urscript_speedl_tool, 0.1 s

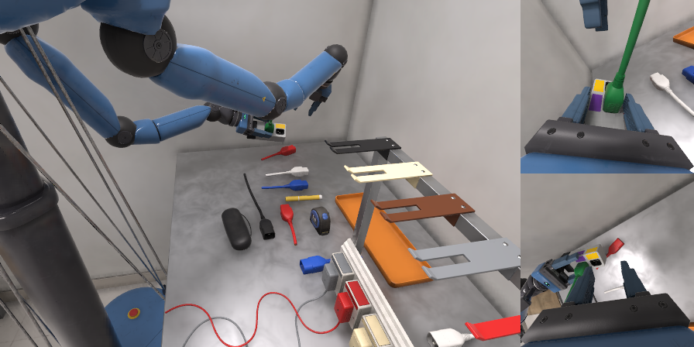R 165 420 1061, -31 89 33, 94 35 -4, 48. L 39 504 1077, 92 35 16, -6 55 -83, 59. Base. Camera 1441, 1 56 83, 100 -1 0

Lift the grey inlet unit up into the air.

speedl(in_tool([0.003, 0.004, 0.031, 0.00, 0.00, 0.00]), a=5) # right
rq_move(124) # right
speedl(in_tool([0.048, -0.050, 0.164, -0.04, -0.19, 0.61]), a=5) # left
rq_move(121) # left
set_base([0.000, 0.000, 0.00])
